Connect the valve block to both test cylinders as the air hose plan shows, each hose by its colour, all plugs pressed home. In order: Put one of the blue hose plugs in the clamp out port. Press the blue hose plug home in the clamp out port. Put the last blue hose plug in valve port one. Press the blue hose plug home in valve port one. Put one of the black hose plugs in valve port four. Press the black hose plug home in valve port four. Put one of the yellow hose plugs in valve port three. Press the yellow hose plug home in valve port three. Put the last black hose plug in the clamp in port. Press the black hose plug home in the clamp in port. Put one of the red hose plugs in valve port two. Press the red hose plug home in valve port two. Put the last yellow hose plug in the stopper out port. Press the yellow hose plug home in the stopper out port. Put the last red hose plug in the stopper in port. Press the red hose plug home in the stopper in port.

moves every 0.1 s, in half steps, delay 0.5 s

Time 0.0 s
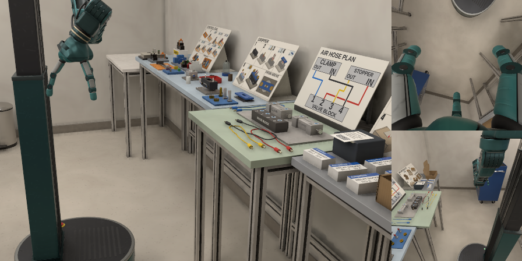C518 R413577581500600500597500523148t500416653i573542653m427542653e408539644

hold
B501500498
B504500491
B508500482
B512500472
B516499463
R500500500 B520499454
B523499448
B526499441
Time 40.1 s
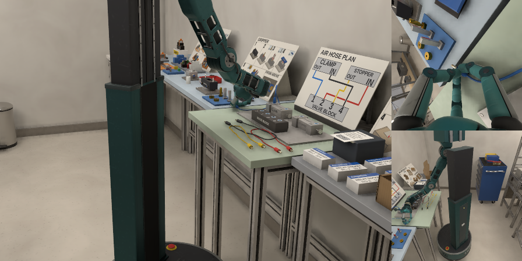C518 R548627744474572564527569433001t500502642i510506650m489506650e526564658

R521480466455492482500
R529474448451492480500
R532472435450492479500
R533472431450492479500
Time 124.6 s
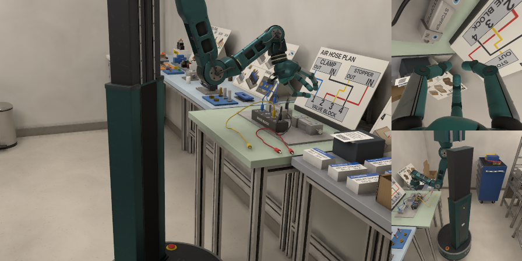C518 R605593646578563499553434553024t500480653i518510652m482510652e511573636

R447548433431464552500
R448550443433464553500
R446554453436466555500
R450552463440468552500
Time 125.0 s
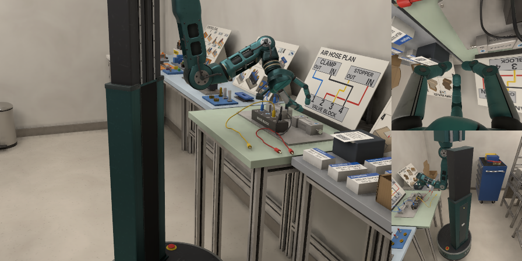C518 R592601624563575484541485590024t500480653i518510652m482510652e501575632

R461546472447472545500
R474538484459478533500
R486528492470486522500
R495518497480490514500
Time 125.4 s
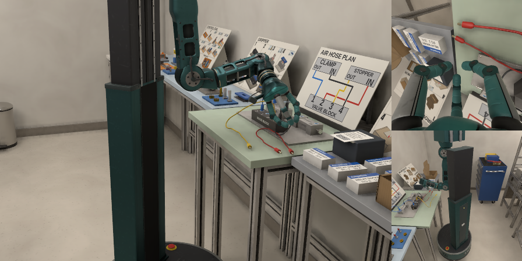C518 R582610611544581462516535592024t500480653i518510652m482510652e496575631

R500508500
hold
R500500500500500500500
hold
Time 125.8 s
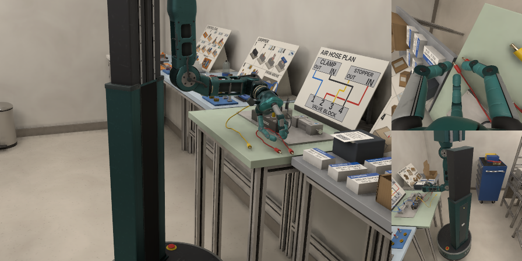C518 R573620604528574438482567572024t500480653i518510652m482510652e493575630

hold
hold
hold
hold
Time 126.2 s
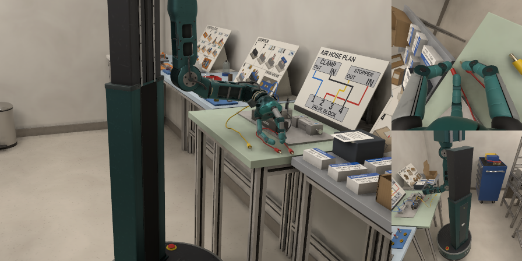C518 R572622604527569433474572564024t500480653i518510652m482510652e494575630

R500502500
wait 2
R500502500
R496512500500498500500
R494522499
R496524500500498500500
R500522500
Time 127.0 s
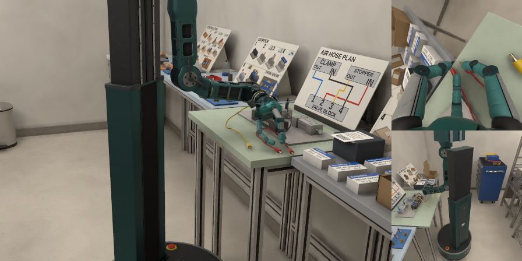C518 R572622604527569433474572564024t500480653i518510652m482510652e494575630

R500516500
R500510500
hold
hold
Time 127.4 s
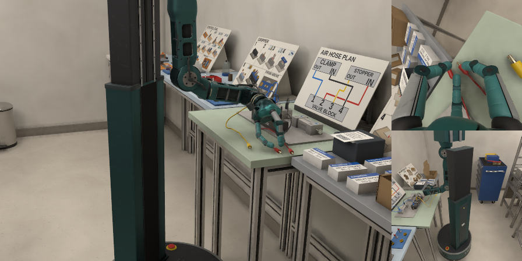C518 R571625603527569433474572564024t500480653i518510652m482510652e493575630

hold
Rt500506500i496498500m504497500
hold
Ri496498500m505497500
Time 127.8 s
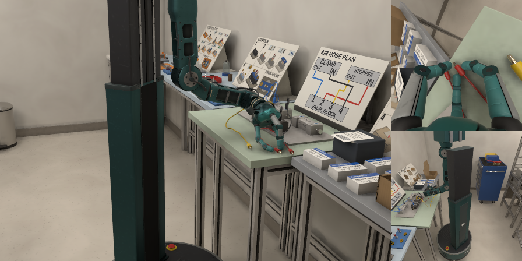C518 R571628604527569433473572564024t500480653i518510652m482510652e494575630

Rt500506500i496497500m505497500
Rt500505500i496497500m505497500
Rt500506500i496497500m505497500
Rt500506500i500500499m501500500
Rt500506500i500500499m500500499
Rt500507496i488493494m512493493
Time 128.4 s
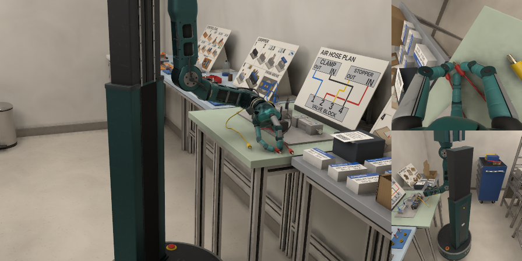C518 R571628604527569433473572564015t500485653i515508652m486508653e494575630

Rt500516488i475485483m525485482
Rt500524480i464479469m536479468
Rt500525479i462478464m538478463
R500502500t500521482
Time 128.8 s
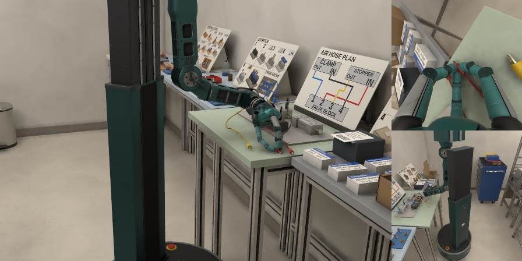C518 R571628604527569433473572564007t500493653i513507653m489507654e494575630

Rt500518485
Rt500517486
hold
hold
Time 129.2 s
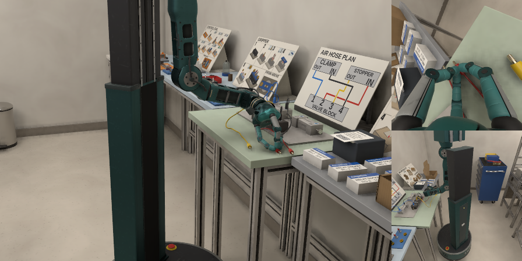C518 R571628604527569433473572564000t500500648i511506652m490506652e494575630

R501500498
hold
R500498500
hold
hold
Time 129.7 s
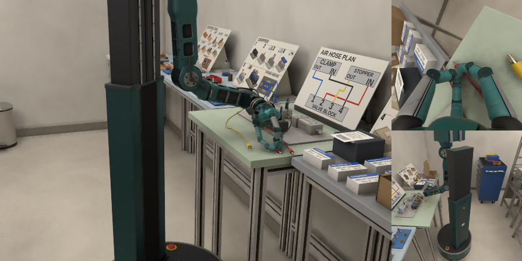C518 R571628604527569433473572564001t500504646i511506652m490506652e494575631

hold
R500492500
R500484500
R500474500
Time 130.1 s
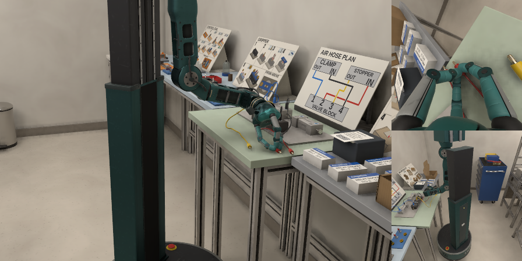C518 R571628603527569433473572564001t500504646i511506652m490506652e494575630

R499464502
R497456517502496501500
R493452535508490502500
R488448563515480507500
R483446581522470514500
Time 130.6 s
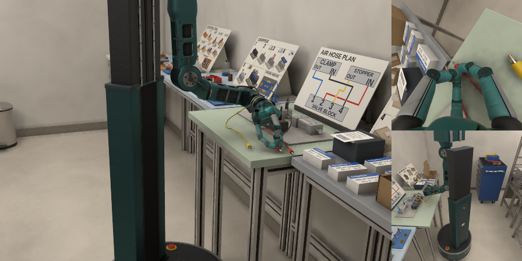C518 R571625604527569434473572564001t500504646i511506652m490506652e493575630

R484446591527464517500
R490446590530460520500
R497446590528460524500
R504446589527460526500
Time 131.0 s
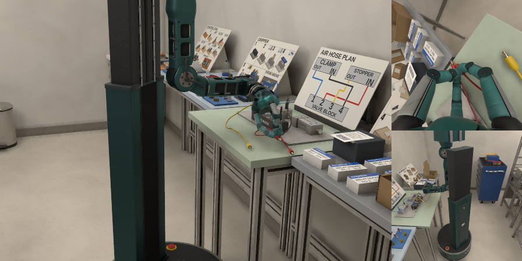C518 R570615611530574440467568566001t500504646i510506652m490506652e488575628

R512448592527462528500
R516452594527462533500
R519462596525466536500
R522472595524470538500
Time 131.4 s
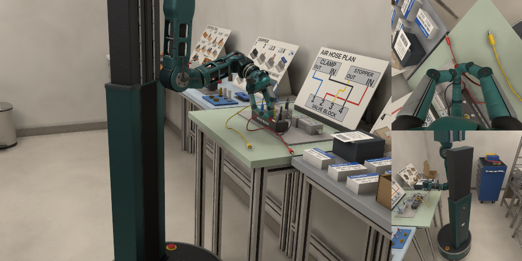C518 R567604631532588464440548564001t500504646i510506652m490506652e486575625

R527486594524476541500
R529500588524482545500
R529514576525488548500
R527526563524492550500
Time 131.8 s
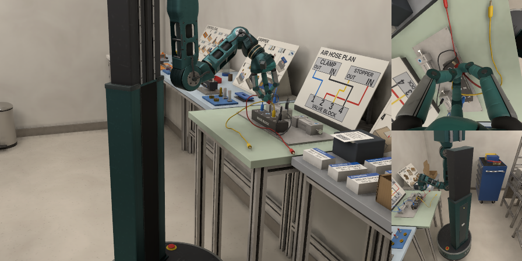C518 R569595648520597486419524553001t500504646i510506652m490506652e494575631

R524538545522498548500
R522546530522504548500
R517554515523506547500
R511556505521506543500
